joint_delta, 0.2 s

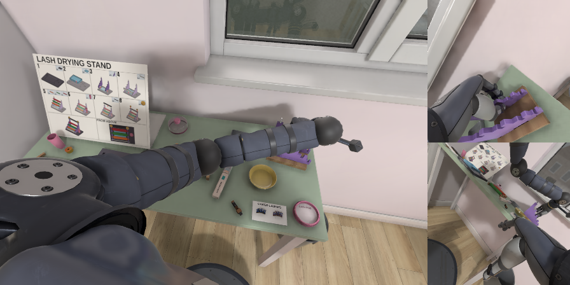R joints -38 62 -51 138 -56 -25 65, 149 -101 -10, 21 26 -94, 61 72 34, 96, tips 15 -13 123, 24 106 124, 6 106 125, -10 40 66, -21 40 59. L joints 50 1 -55 70 0 -90 55, 644 38 58, 0 22 -98, -97 -22 -5, 3, tips 15 -36 124, 24 -54 125, 7 -54 125, -10 -40 62, -21 -39 56. Torso joints 706. Base. Head 33 51. Camera 114 41 611, 52 34 -78, 54 -84 0

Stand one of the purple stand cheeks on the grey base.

Rt500501500i500500500m500499500r500501499l500500500 L500500500500500500500497t502481493i498508497m499510495r500500497l501500498 B500500500 E499500
